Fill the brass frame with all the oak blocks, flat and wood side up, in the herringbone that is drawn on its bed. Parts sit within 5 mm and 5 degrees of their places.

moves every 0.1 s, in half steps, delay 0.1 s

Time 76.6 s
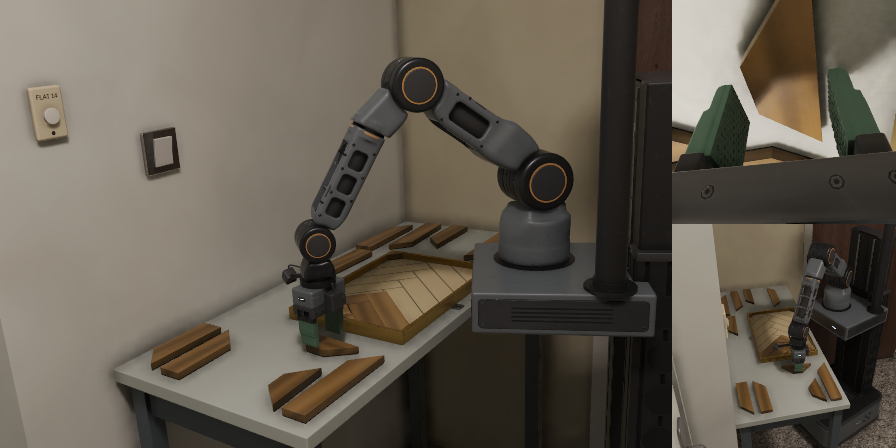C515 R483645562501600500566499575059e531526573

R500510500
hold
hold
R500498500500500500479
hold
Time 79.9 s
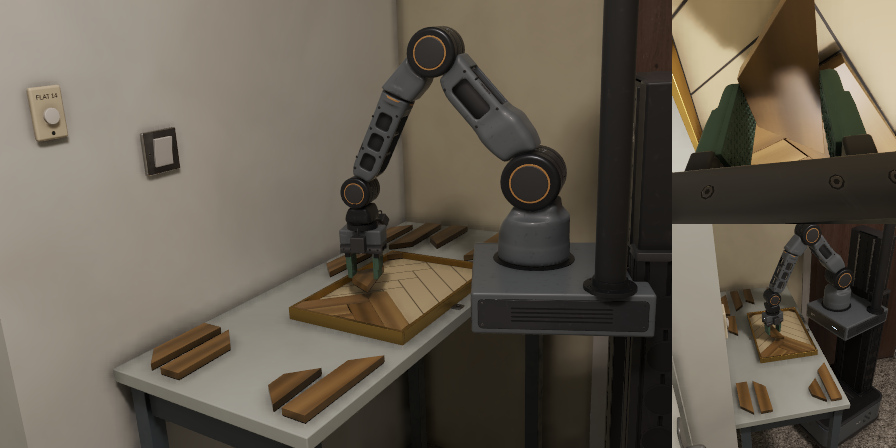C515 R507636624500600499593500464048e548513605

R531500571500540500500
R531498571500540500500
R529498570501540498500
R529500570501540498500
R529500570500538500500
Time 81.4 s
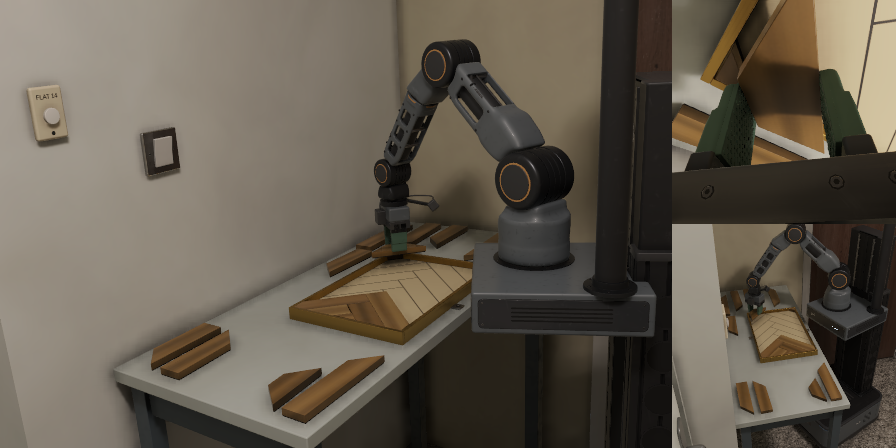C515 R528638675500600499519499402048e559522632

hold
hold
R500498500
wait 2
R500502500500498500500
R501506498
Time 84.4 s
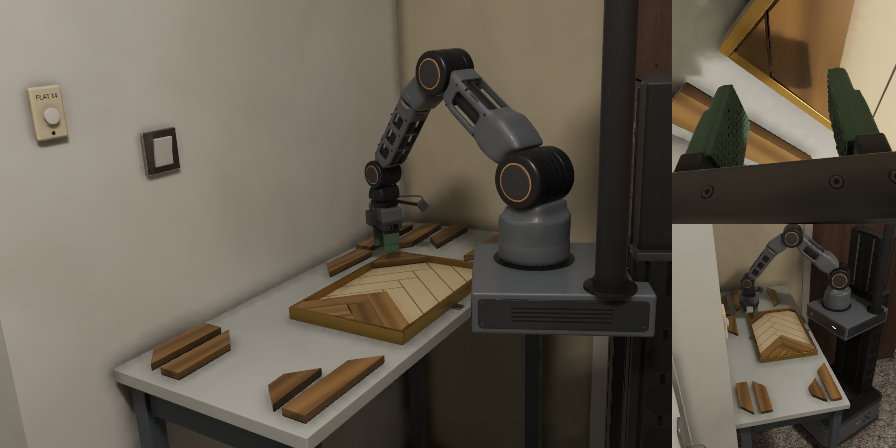C515 R521638680500600500534500406058e556526634

R445498521500464500500
R445500521500464500500
R445500521500464500500
R445504521500464500500
R446506520500466500500
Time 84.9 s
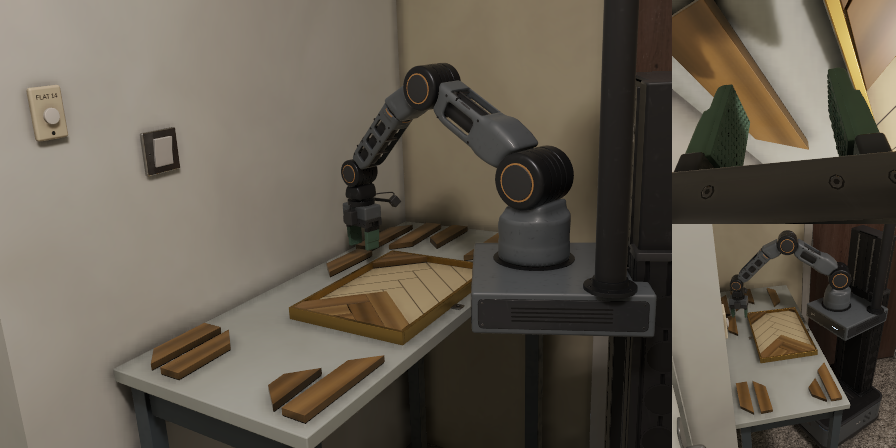C515 R506638685500600499563499422058e549533635

R453510518500470500500
R461514514502474501500
R475518510502482501500
R485520505
R493514502500498500500
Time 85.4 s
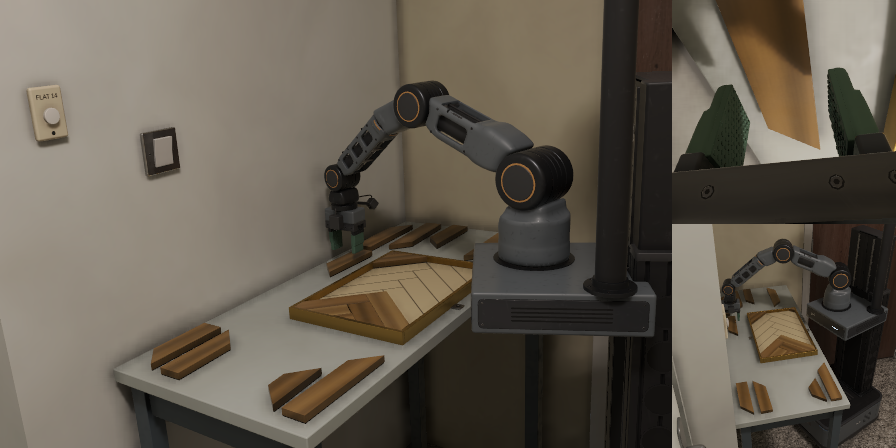C515 R496641689500600500579500438058e544542637

hold
hold
hold
R502512501
R502522501
R500526500
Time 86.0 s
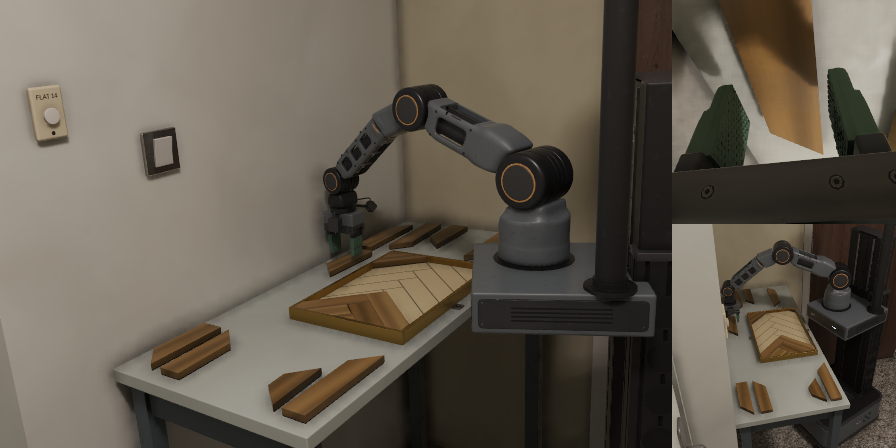C515 R496643689500600500579500439058e543545638

R500518500
R501510498
hold
hold
R500500500500500500480
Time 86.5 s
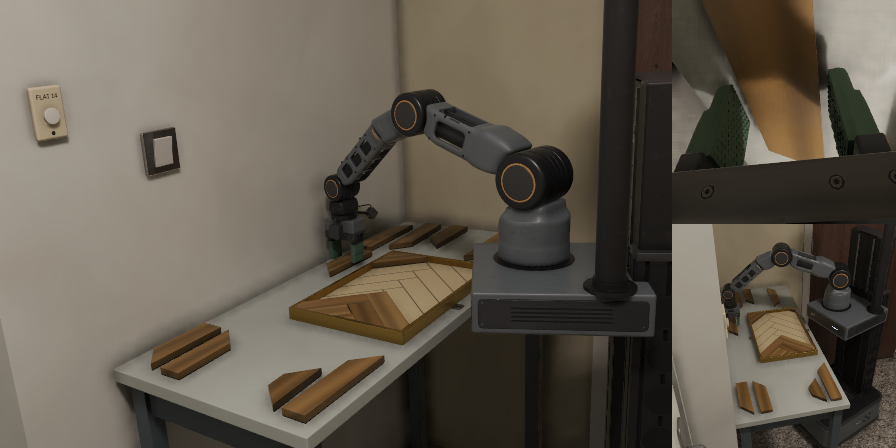C515 R496648689500600500579500438058e542547639

hold
hold
hold
hold
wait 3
R498486499
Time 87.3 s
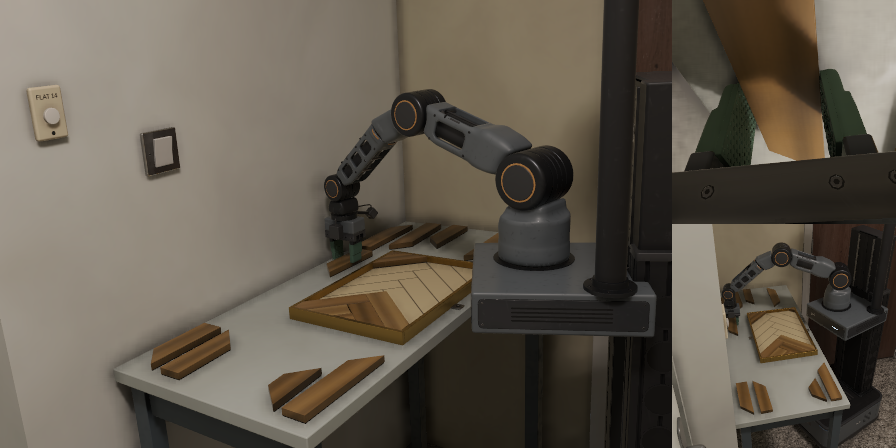C515 R496648689500600500579500438048e542547639

R500470497
R499454486500504500500
R499448470500510500500
R500454439500518500500
R501468413500528500500
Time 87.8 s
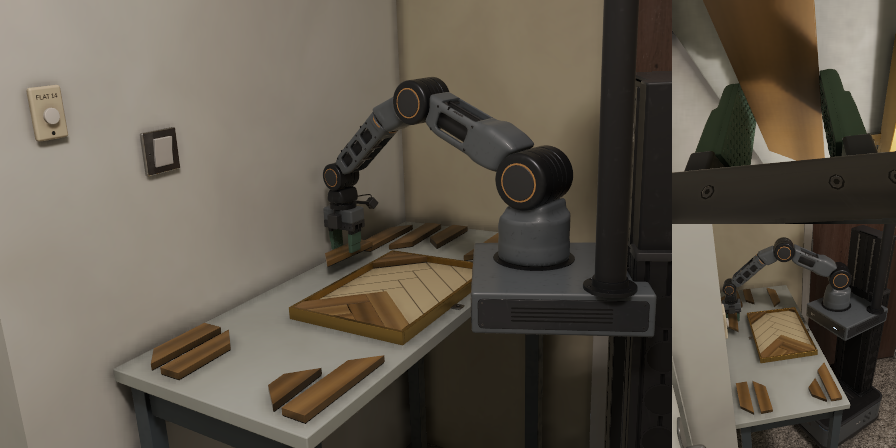C515 R496638685500600500576500435048e543540636

R500484397500532500500
R499494394500534500500
R501500392498534499500
R499500394498534499500
R499500394500534500500
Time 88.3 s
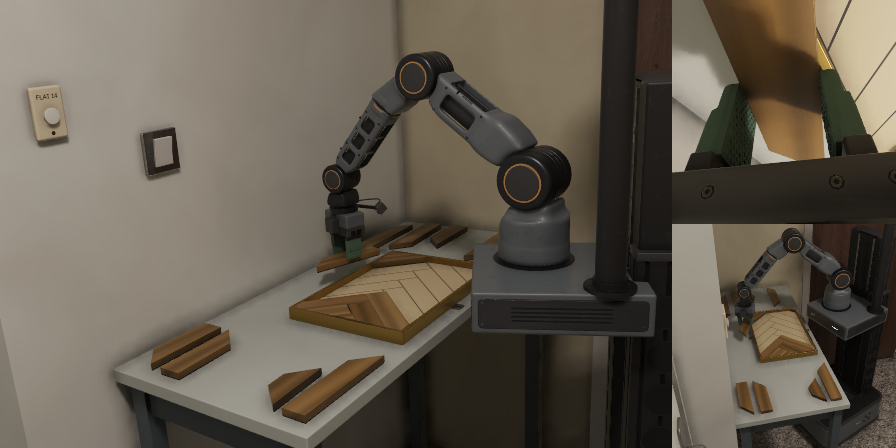C515 R497636658500600500554500416048e544526623

R501498395500534500500
R501500395499534502500
R500502399499532502500
R501506411498528499500
R500508426498524499500
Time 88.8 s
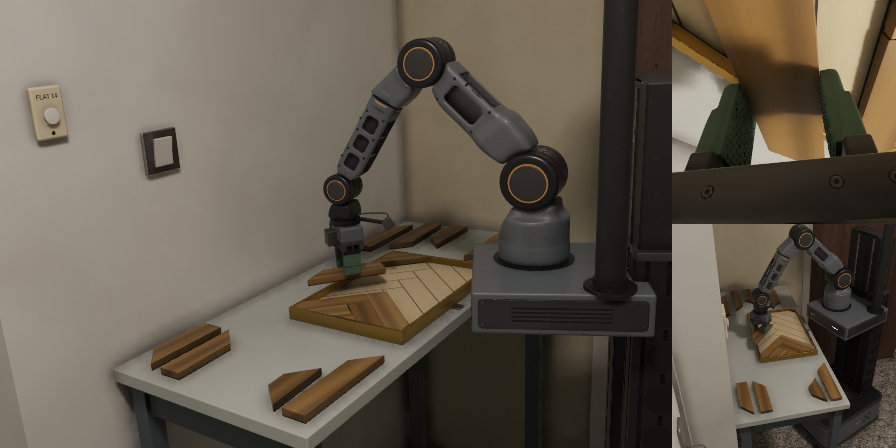C515 R497636631500600500526500404048e543519610

R499514449500516500500
R501516472500508500500
R499512489
R500504497499502502500
hold
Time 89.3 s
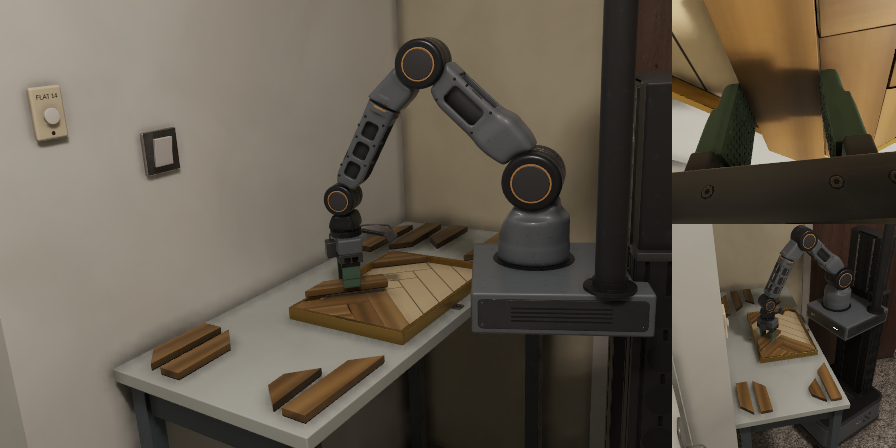C515 R497639622501600500516500401048e541518604

R502498501500500500500
hold
hold
R500510500
R498520499
R493522496
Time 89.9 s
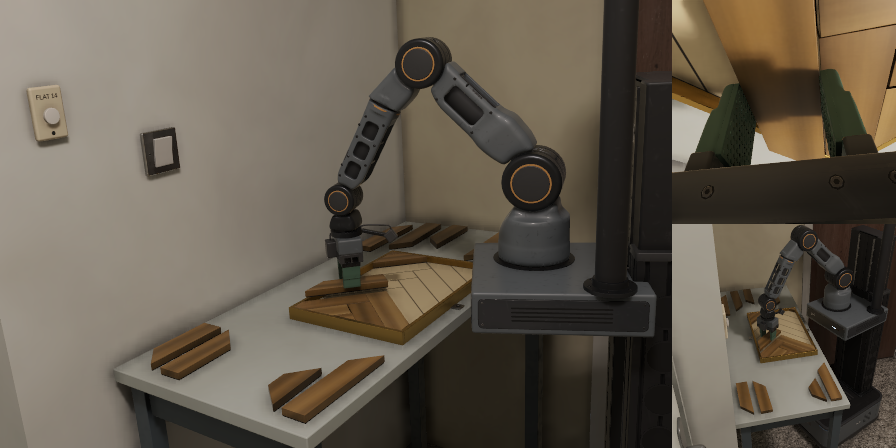C515 R498639622501600500516500401048e541519605

R490516494
R493510496
R497506497500500500510
R497502500500500500507
hold
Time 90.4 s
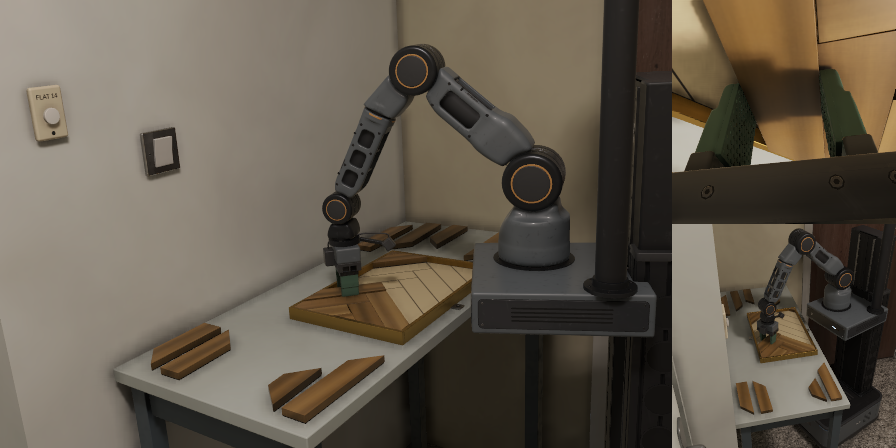C515 R496643621501600500516500401048e538522605

R499500502
hold
hold
hold
R500488494
R500476484500498500503
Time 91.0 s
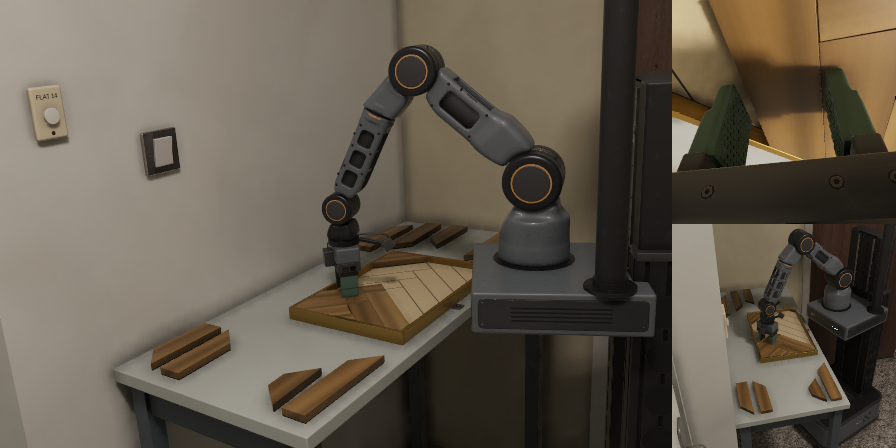C515 R496644621501600500516500401055e538522605

R497472461500492500500
R492478435500484500500
R489486411500478500500
R488494397500476500500
R489498390500476500500
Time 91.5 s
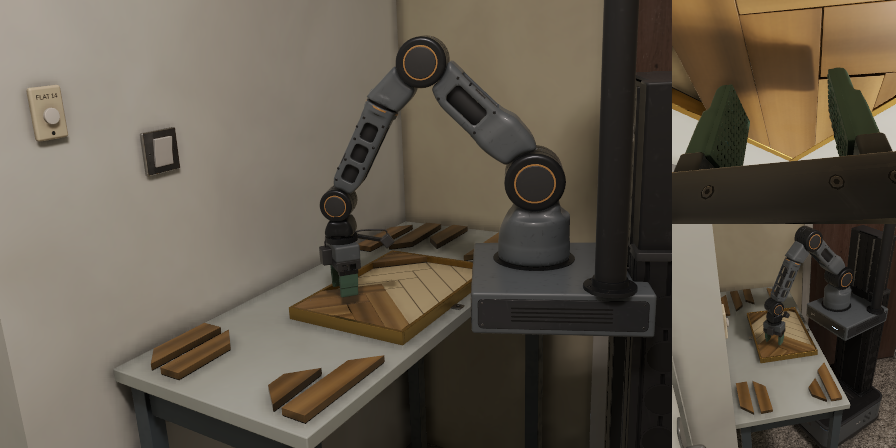C515 R495638606501600500528500404058e540517597

R489500387499476502500
R489500387497474500500
R488500389498474499500
R488500389500474500500
R488500389500476500500
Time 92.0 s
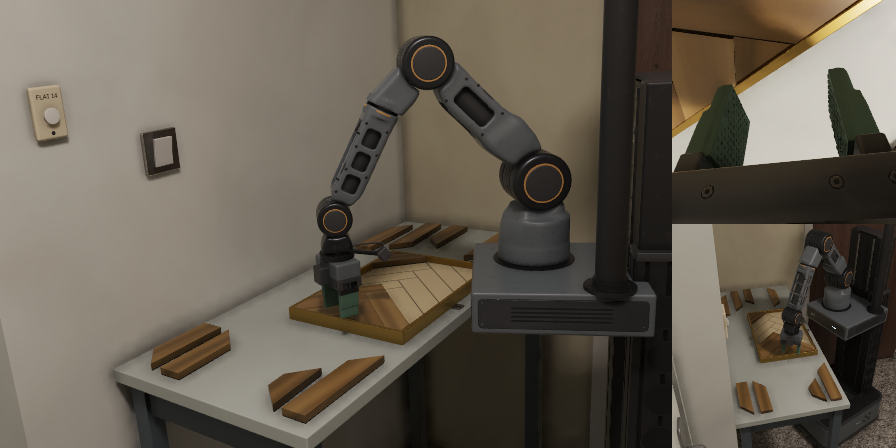C515 R492638577501600501549500413058e539517582

R489500387497476500500
R488500389497476500500
R488500389500474500500
R488500389500474500500
R488502389497476500500
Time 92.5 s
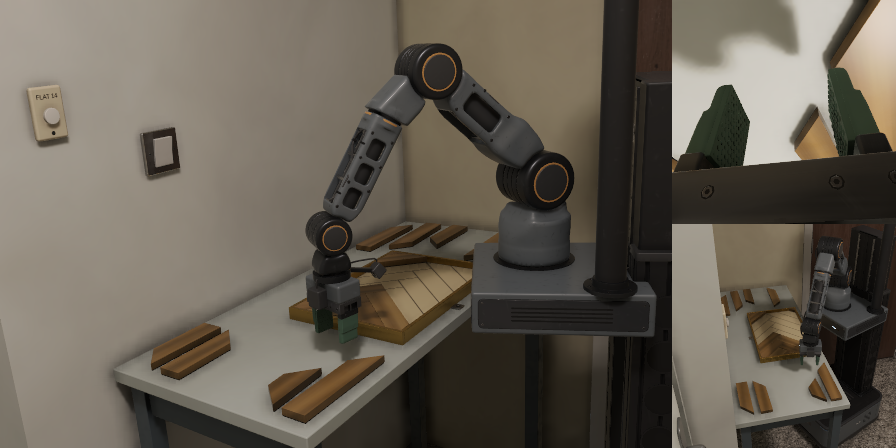C515 R490638548501600501567500426058e538520567

R489504393497476500500
R492510406500478500500
R491514421500482500500
R493520449500488500500
R495522475
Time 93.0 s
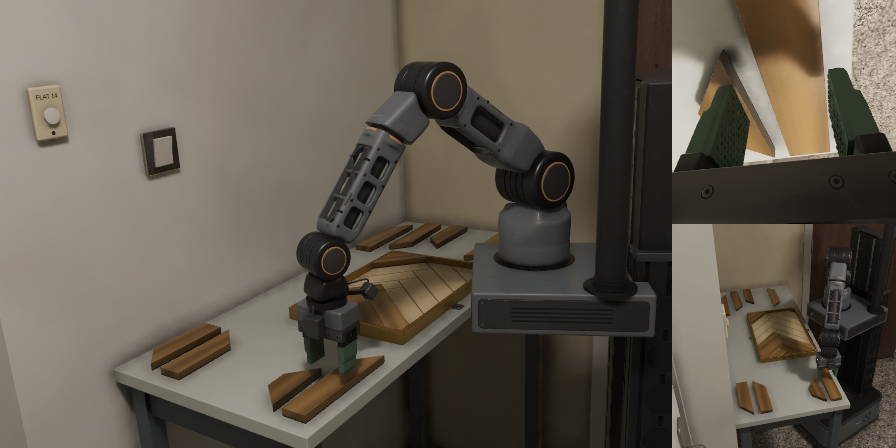C515 R488640523501600501580500440058e537528554

R499516492
hold
hold
R500500503
R500502503
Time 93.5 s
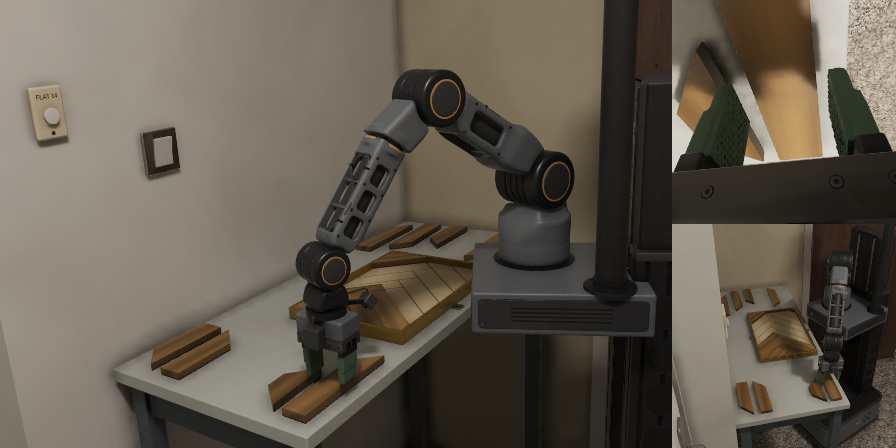C515 R488643521501600501581500441058e536530551

R500512500
R500522500
R500524500
R502518501
R502510501
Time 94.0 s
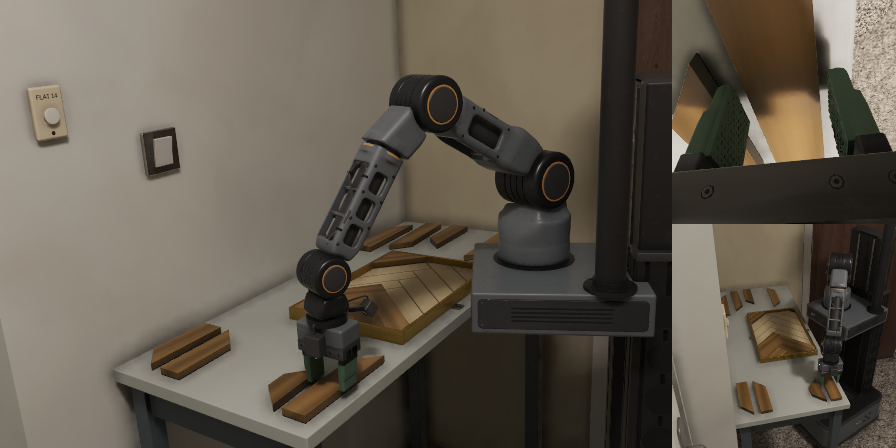C515 R488647522501600501581500441058e535533551

hold
hold
R500498500498500499480
hold
hold
hold
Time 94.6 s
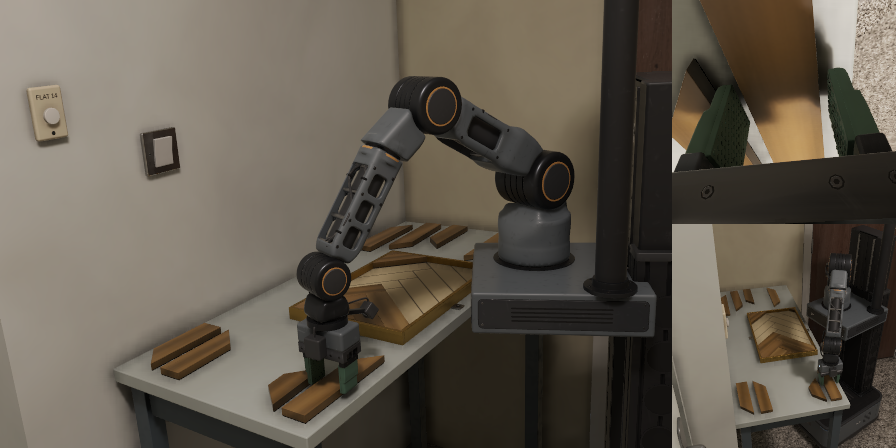C515 R488648522501600500581499441054e534533551

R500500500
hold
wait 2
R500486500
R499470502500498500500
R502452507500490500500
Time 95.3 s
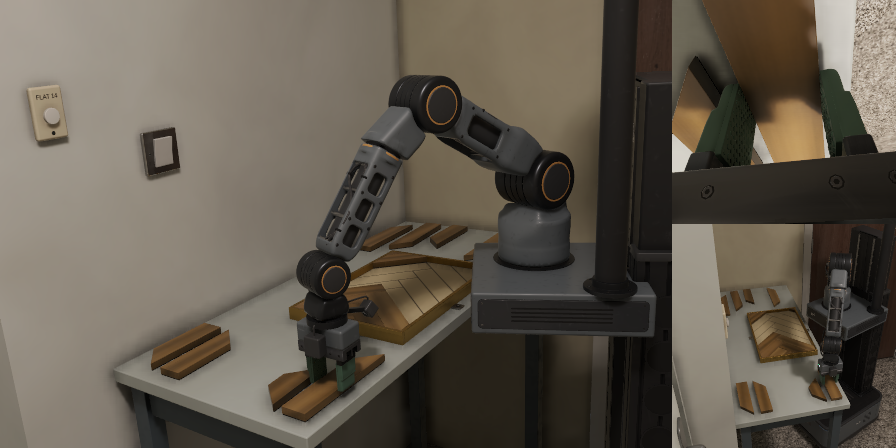C515 R488646522501600500581499441049e535533551

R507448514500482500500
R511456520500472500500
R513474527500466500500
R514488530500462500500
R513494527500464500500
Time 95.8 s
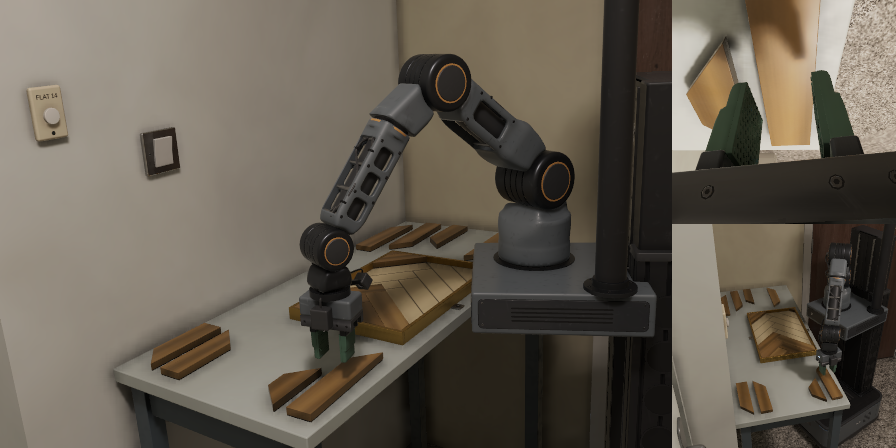C515 R490636526501600500592499460038e539525555

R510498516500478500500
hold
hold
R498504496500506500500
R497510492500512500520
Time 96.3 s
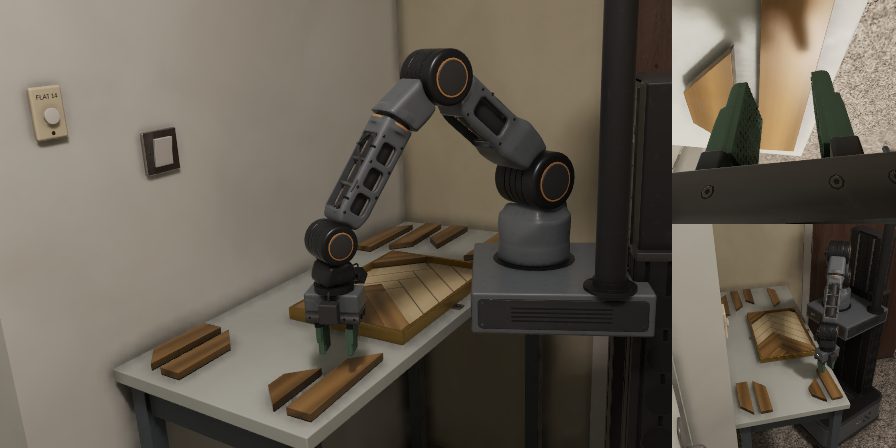C515 R491636529501600500596499473038e541522557

R493518486500518500500
R492522482500524500500
R491522479500528500500
R491522479500528500500
R492518485500522500500
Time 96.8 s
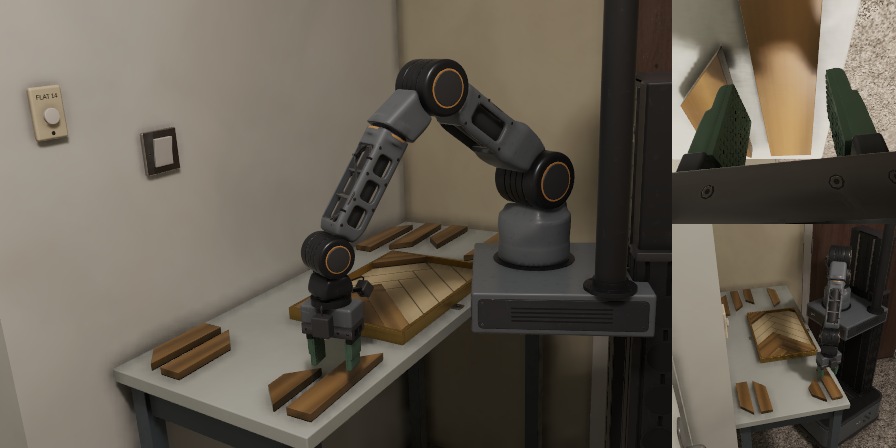C515 R490641525501600500589499454059e538526554

R495512490500516500500
R497506495
R500502497
hold
hold
R500512500
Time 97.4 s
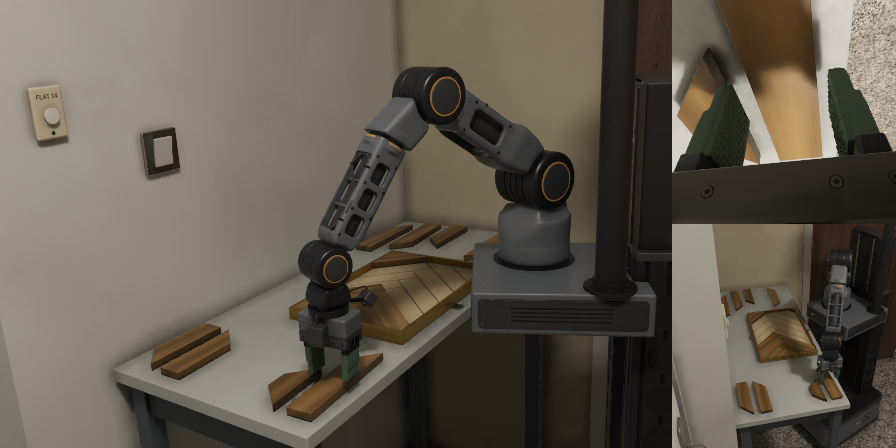C515 R489643523501600500584499446058e536529552

R500522500
R500524500
R500518500
R500510500
hold
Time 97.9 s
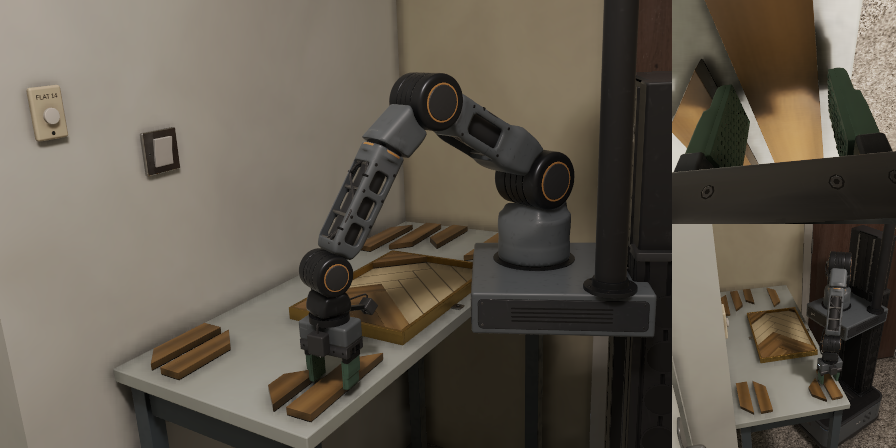C515 R489647523501600500584499446058e535532551

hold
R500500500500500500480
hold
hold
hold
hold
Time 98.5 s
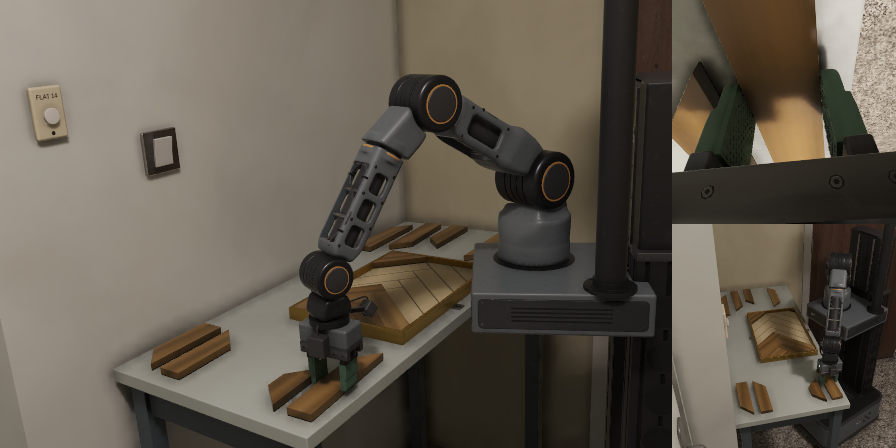C515 R489648523501600500584499446049e535532551

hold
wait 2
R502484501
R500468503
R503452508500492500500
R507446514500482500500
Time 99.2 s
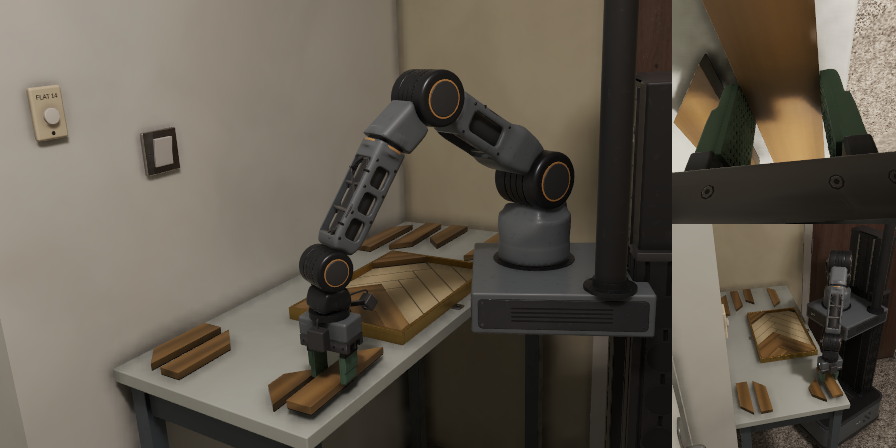C515 R489644523501600500585499447049e536530552

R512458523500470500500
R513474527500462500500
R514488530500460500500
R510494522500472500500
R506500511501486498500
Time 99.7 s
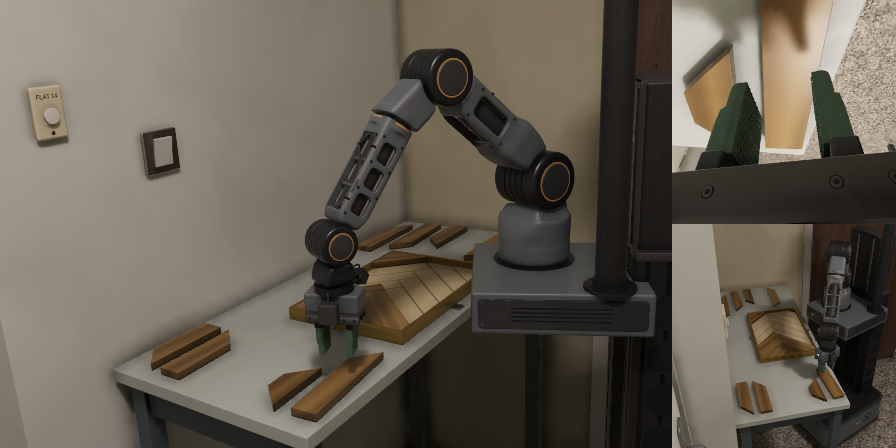C515 R492636530500600500596500473038e541522557

hold
R500500500
hold
R498502499500502500500
R498506493500506500500
R498512487500514500520
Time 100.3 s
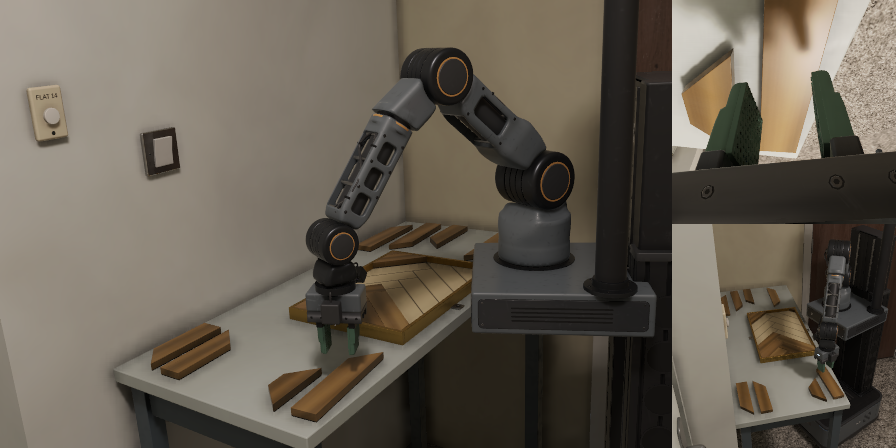C515 R492636530501600500597499476038e541522557

R494518482500522500500
R493524478500528500500
R491524477500530500500
R494522479499526502500
R495516485499518502500
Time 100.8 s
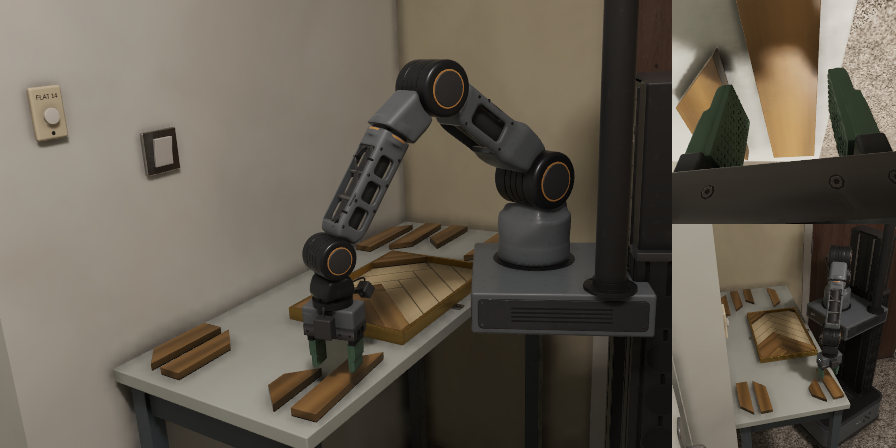C515 R490641525501600500590499455058e538527554

R498510490500510500500
R498504496
R498500499500502500500
hold
hold
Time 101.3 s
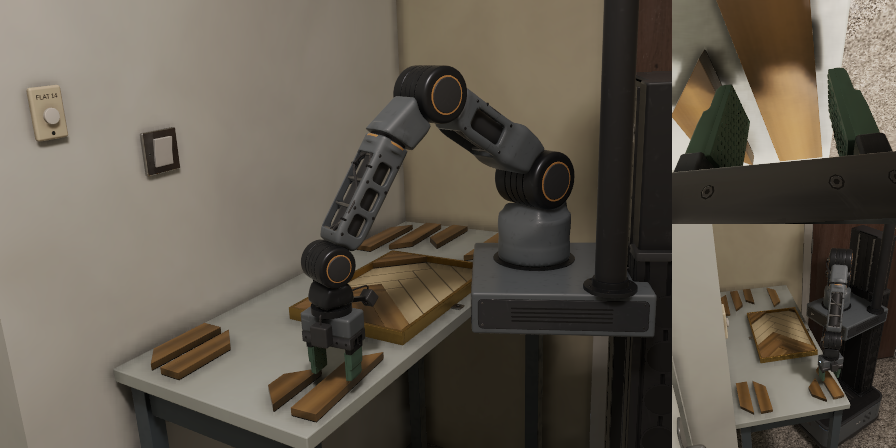C515 R490643523501600500586499449058e537529552

R500512500
R502524501
R500528500
R500522500
hold
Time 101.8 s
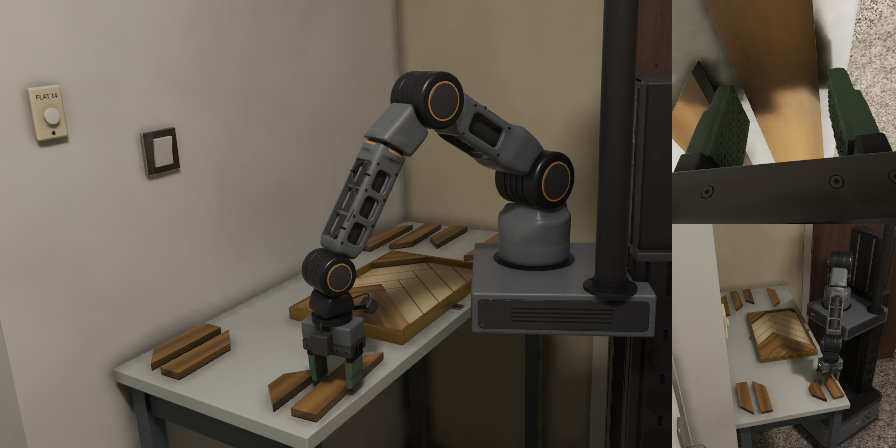C515 R490647523501600500586499449058e536531551

hold
hold
R500500500500500500480
hold
hold
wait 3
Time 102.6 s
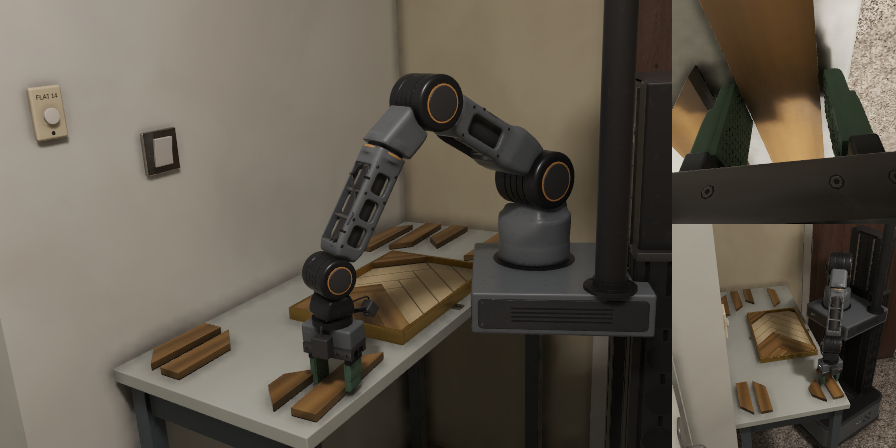C515 R490648523501600500586499449049e535532551

hold
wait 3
R502486501
R502468501500498500500
R503452508500490500500
R505446515500482500500
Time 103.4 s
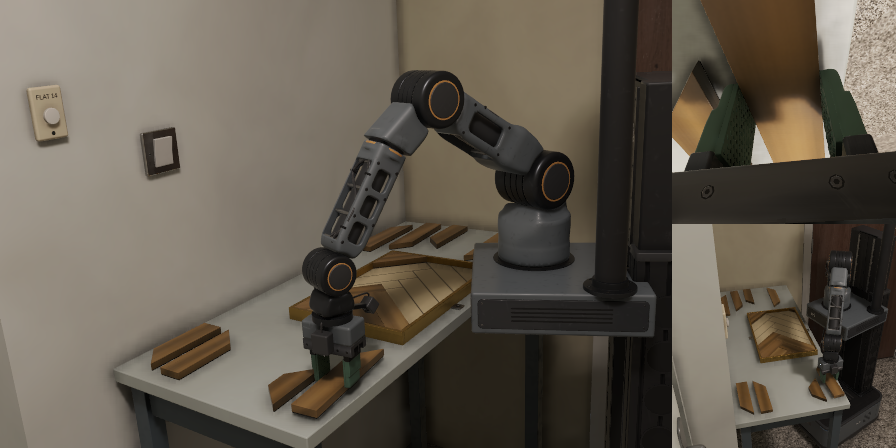C515 R490645523501600500586499450049e536530552

R510456522500472500500
R512472526500464500500
R514488530500460500500
R514494530500460500500
R514496530500462500500
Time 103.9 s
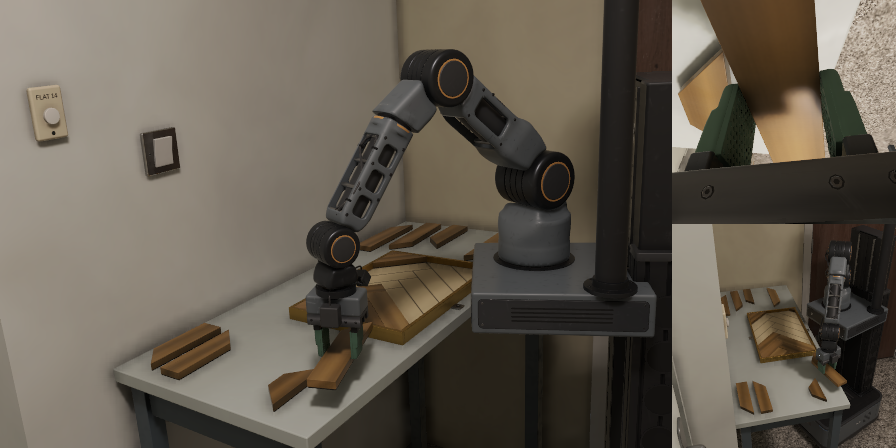C515 R492636529500600500596500474049e541522557

R514498530500462500500
R515500532501460498500
R515500529501460498500
R513498527500460500500
R514498530500460500500
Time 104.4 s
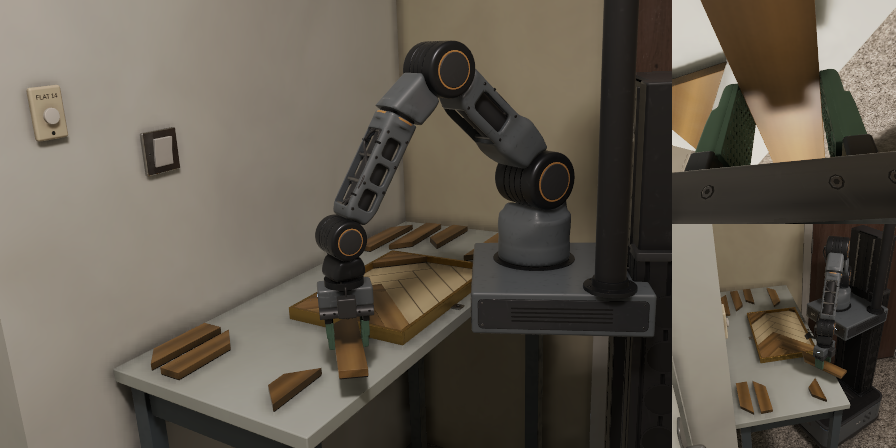C515 R496636537501600500600499509049e542519560

R515498532500462500500
R514500530500462500500
R514500530500460500500
R514500530500460500500
R514498530500460500500
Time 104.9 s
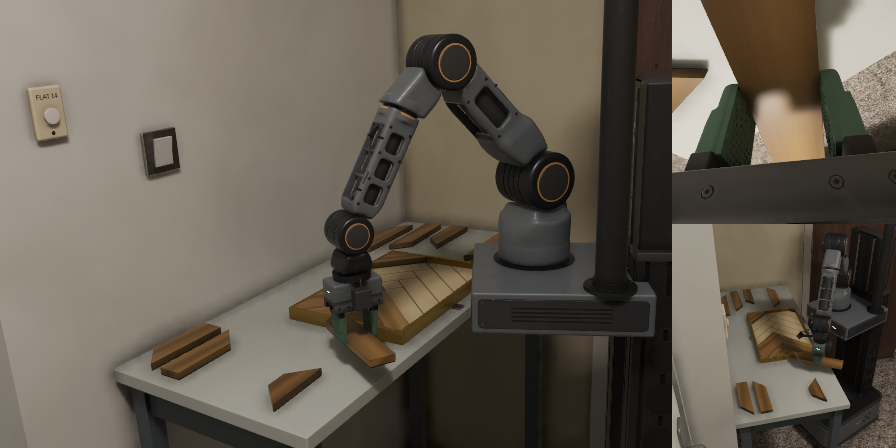C515 R500636545501600500590499544049e544516564

R515500532501460498500
R514500530500460500500
R515498529500460500500
R516498530500460500500
R514500530500460500500
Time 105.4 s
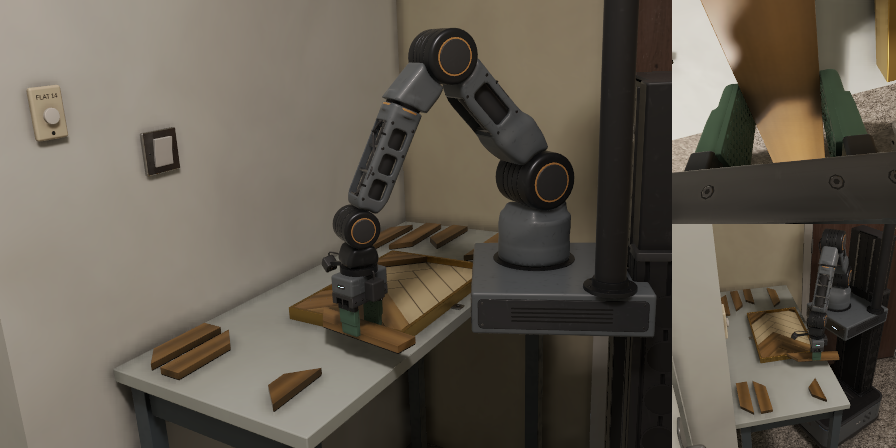C515 R503636552501600500568500573049e545514568

R514500530500462500500
R514498530500462500500
R515498532500460500500
R514500530501460498500
R514500530501460498500
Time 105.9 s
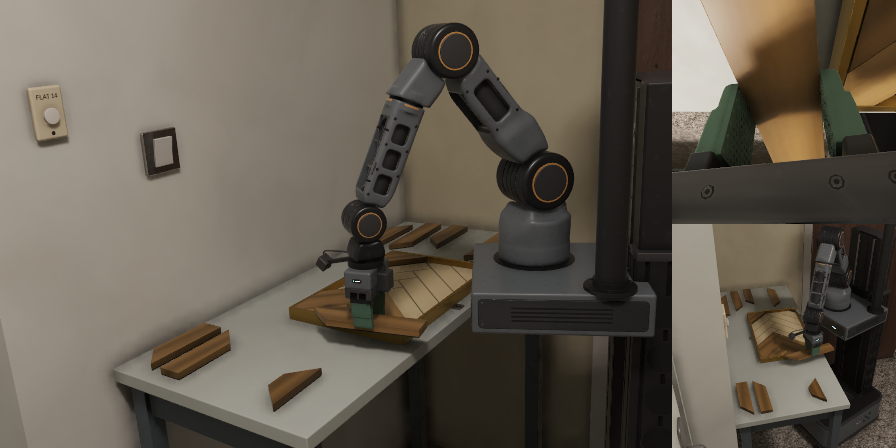C515 R507636560501600499538500592049e547512572

R515498529500460500500
R515498529500460500500
R514500530500460500500
R514500530500460500500
R514498530500460500500
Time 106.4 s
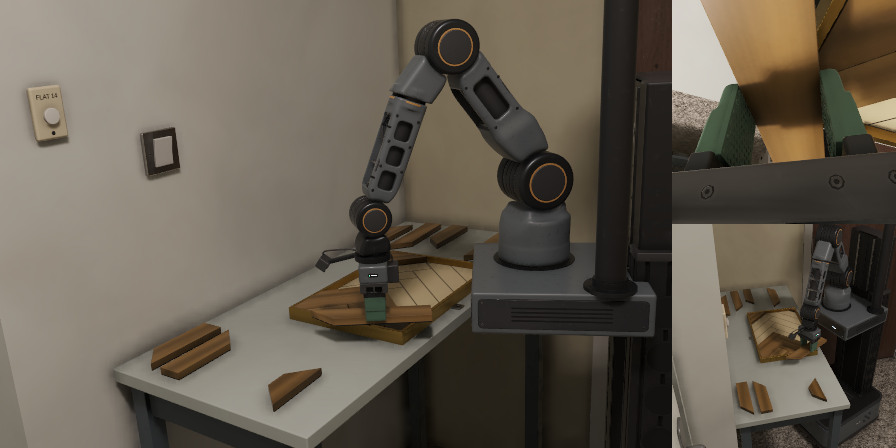C515 R510636568501600500503500600049e548511576

R516498530500460500500
R514500530500460500500
R514500530500462500500
R514500530502460501500
R515500532502460501500
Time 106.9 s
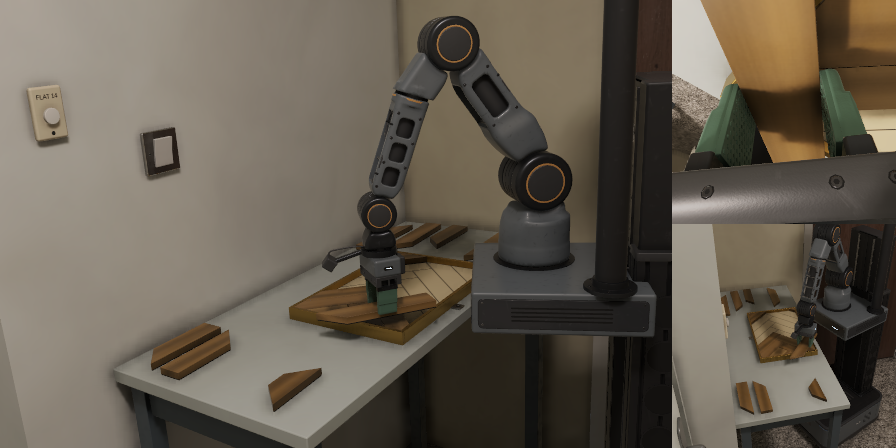C515 R514636576501600499468501595049e550509580

R514500530500460500500
R514498530500462500500
R515498529501460498500
R515498529501460498500
R514500530500460500500
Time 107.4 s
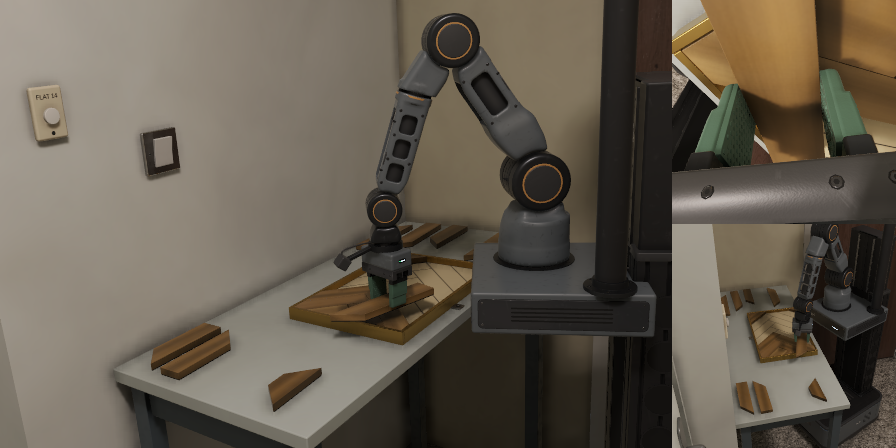C515 R517636584500600500436500577049e551508584

R515500532500460500500
R515500532500460500500
R514498530500460500500
R514500530500462500500
R515500529500460500500
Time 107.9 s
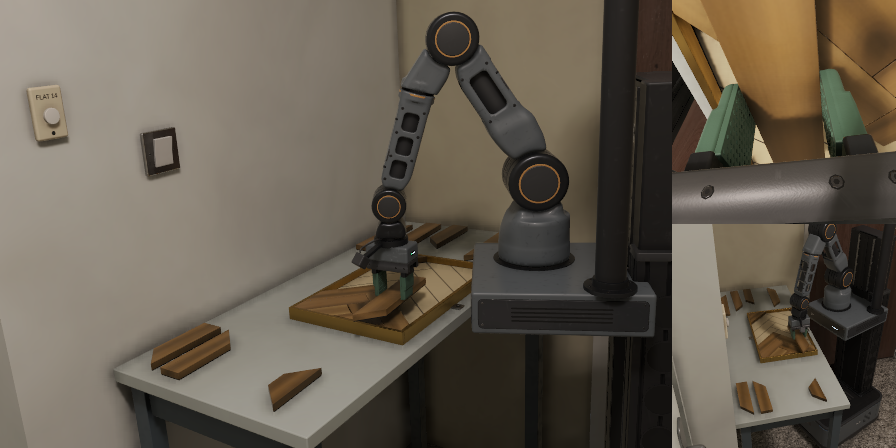C515 R521636592501600500413501549049e553507589

R515500529500460500500
R514498530500460500500
R514500530500460500500
R514502530501460498500
R515502529501462498500
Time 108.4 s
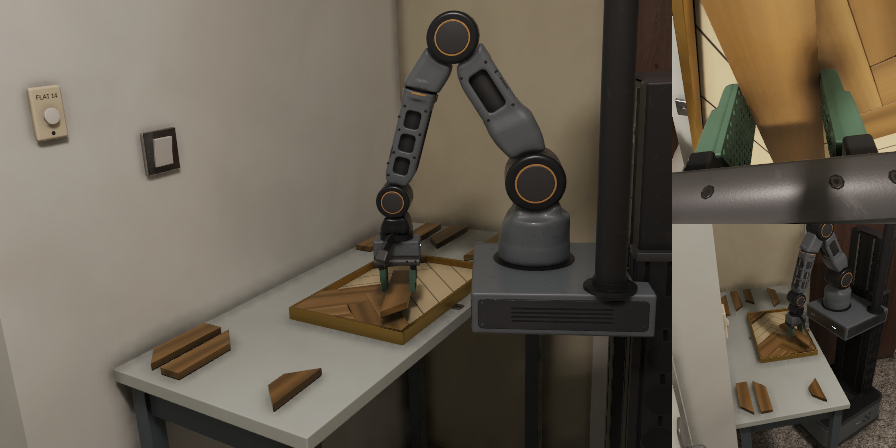C515 R524636600501600499401501515049e554507593

R513504527500466500500
R512508523500470500500
R507512517500478500500
R503514508502486501500
R502510504
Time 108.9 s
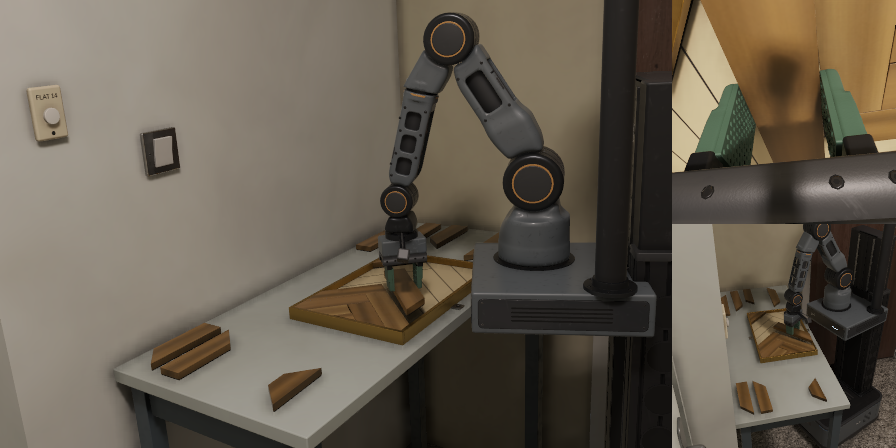C515 R527638606501600499401501486049e554508597

hold
hold
hold
R498510499
R498518496
R498518493
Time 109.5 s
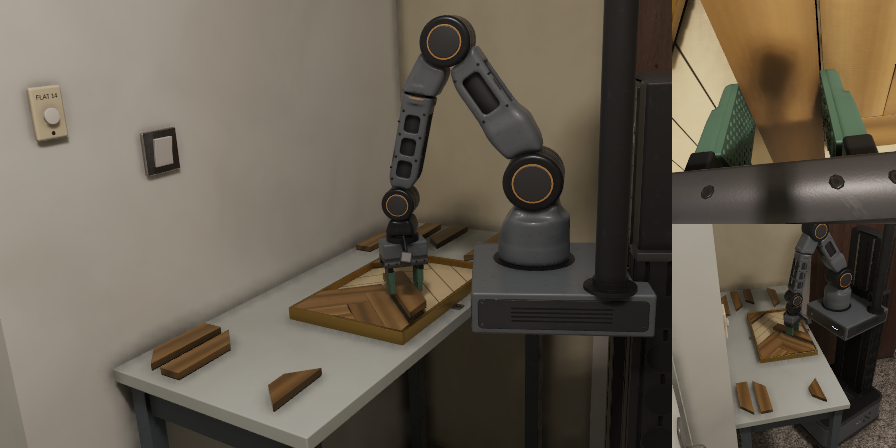C515 R527640606500600500401500484049e552509598

R498512490
R498508493
R497506497498500499510
R498504499498500499507
R500500500
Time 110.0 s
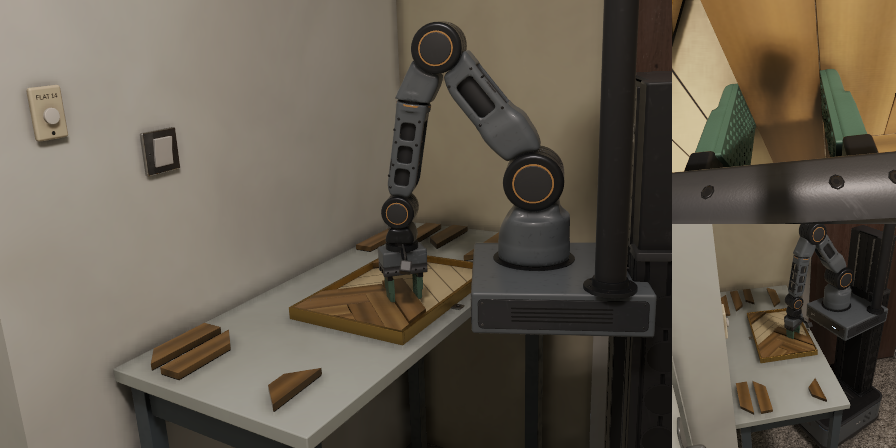C515 R527643605501600500401501484049e548512598

hold
hold
hold
hold
hold
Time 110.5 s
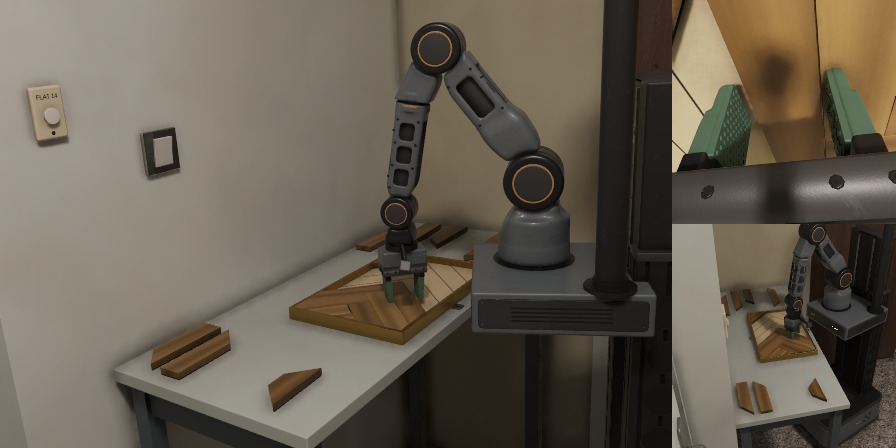C515 R527643605501600500401501484056e548512598

R497488495
R491476487500502500500
R478474468500508500503
R461480448500514500500
R445488429500520500500
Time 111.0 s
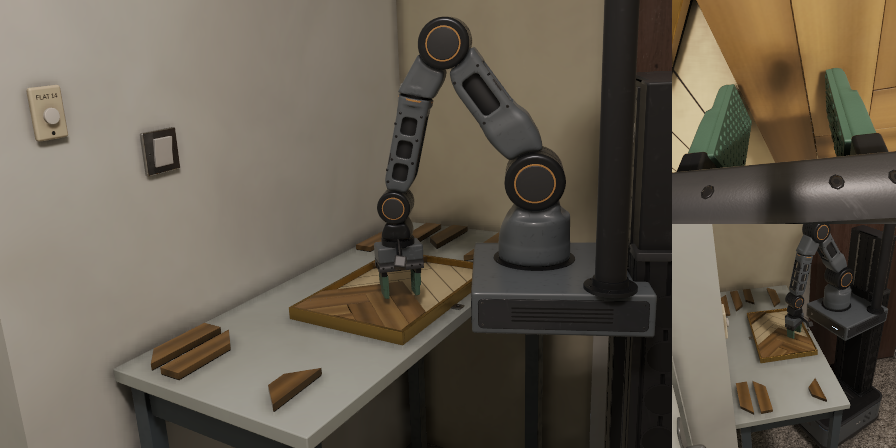C515 R524639600501600500401501488056e551509595

R437492417500522500500
R431496411499524502500
R431500409499524502500
R432500410500524500500
R432500410500524500500
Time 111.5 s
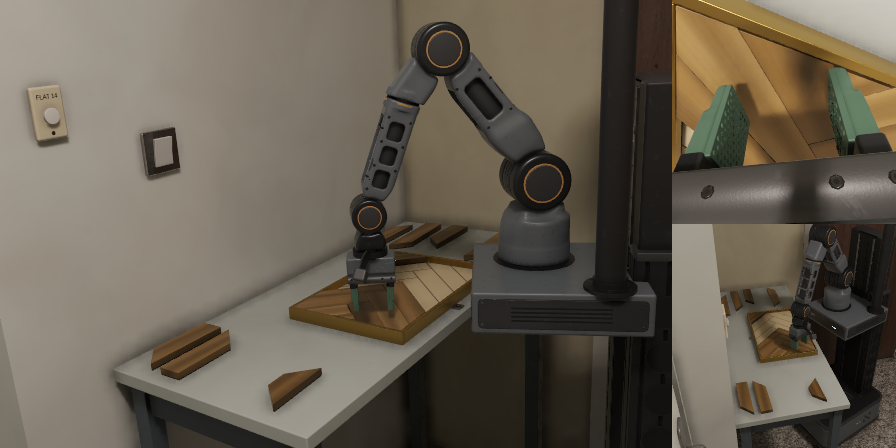C515 R508638578501600500400501508059e546512583

R431500409499524502500
R432500410497524500500
R431500411497524500500
R431500411500524500500
R432500410500524500500
